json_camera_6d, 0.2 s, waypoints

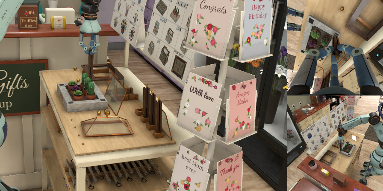R -248 -207 1930, -6 93 37, 93 -8 35, 13, tips 0 -12 147, 15 6 147, -15 5 147. Base. Camera 1617, 7 -92 -38
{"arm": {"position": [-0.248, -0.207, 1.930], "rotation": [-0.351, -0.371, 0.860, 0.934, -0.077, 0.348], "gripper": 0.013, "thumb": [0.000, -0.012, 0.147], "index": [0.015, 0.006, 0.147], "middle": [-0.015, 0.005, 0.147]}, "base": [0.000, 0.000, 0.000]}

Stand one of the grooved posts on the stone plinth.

{"arm": {"position": [-0.248, -0.207, 1.930], "rotation": [-0.351, -0.372, 0.859, 0.934, -0.077, 0.348], "gripper": 0.000, "thumb": [0.000, -0.010, 0.146], "index": [-0.001, 0.004, 0.139], "middle": [0.002, 0.005, 0.140]}, "base": [0.000, 0.000, 0.000]}
